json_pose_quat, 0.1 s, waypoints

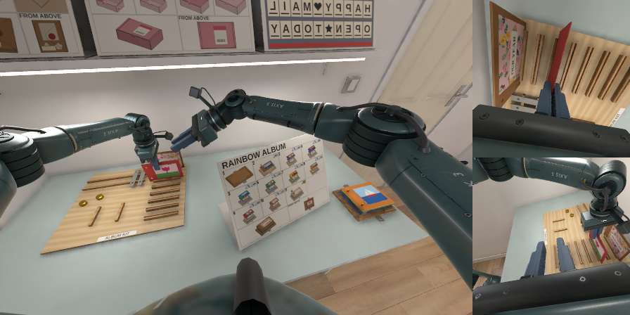R 477 203 300, -26 83 -48, 96 30 -1, 21. L 590 377 103, 4 1 -100, -96 -28 -5, 4. Base. Head 4 39. Camera 115 6 557, 78 5 -63, 7 -100 0
{"right": {"position": [0.477, 0.203, 0.300], "rotation": [0.410, -0.512, -0.693, -0.299], "gripper": 0.021}, "left": {"position": [0.590, 0.377, 0.103], "rotation": [0.018, -0.799, 0.600, -0.014], "gripper": 0.004}, "base": [0.000, 0.000, 0.000], "head": [0.068, 0.681]}

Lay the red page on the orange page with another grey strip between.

{"right": {"position": [0.478, 0.204, 0.299]}, "left": {"position": [0.577, 0.429, 0.132], "rotation": [0.023, -0.799, 0.601, -0.018], "gripper": 0.000}, "head": [0.068, 0.678]}
